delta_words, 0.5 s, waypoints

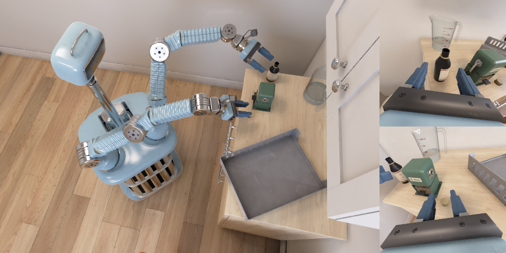R 198 977 524, 87 47 14, 15 0 -99, 38. L 307 964 753, 78 33 -54, -57 0 -82, 71. Camera 1895, -4 91 42, 100 4 0

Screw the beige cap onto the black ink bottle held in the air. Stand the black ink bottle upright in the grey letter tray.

R right 20 down 48 away 4 cw 1 L right 53 down 31 near 37 tipnear 1 cw 1
